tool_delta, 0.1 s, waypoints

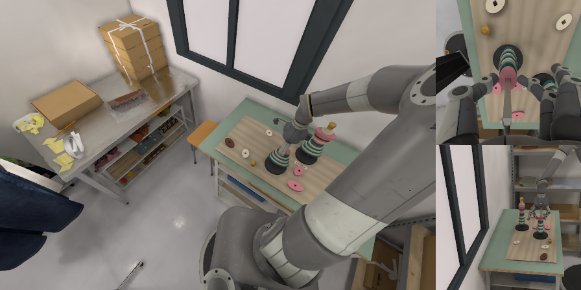R 329 685 444, 0 100 0, 62 0 78, 39, tips 0 -33 176, 30 95 176, 0 30 178, -30 96 176. Base. Camera 869, 0 83 56, 100 0 0

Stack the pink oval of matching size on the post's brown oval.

R500500499500500501505t500497500m500503500r500500500 B500500500
